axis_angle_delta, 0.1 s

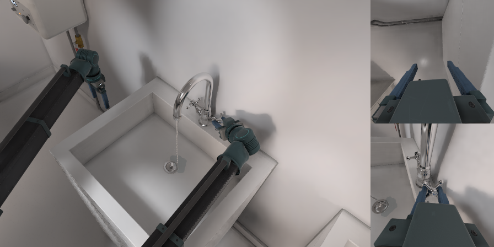R 1006 78 194, 41 70 -58, 90 -42 12, 27. L 797 571 95, 0 0 -100, 0 -100 0, 80. Camera 422 -273 1048, 45 41 -79, 69 -73 2

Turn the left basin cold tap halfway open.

right position: 0.0 0.1 0.0; rotation: 0.18 -0.42 0.89 0.6; gripper: 4.6
left position: 0.0 0.0 0.0
